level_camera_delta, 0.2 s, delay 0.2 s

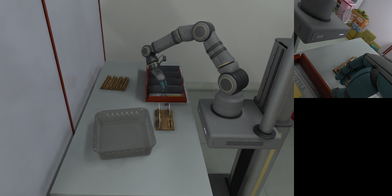R 93 643 1058, 21 98 0, 27 -6 -96, 15, tips 13 26 105, 20 53 106, 6 53 106. Base. Camera 731, 0 55 83, 100 0 0

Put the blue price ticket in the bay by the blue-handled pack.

R508499440499434500499t500499499i500500500m500500500 B500500500
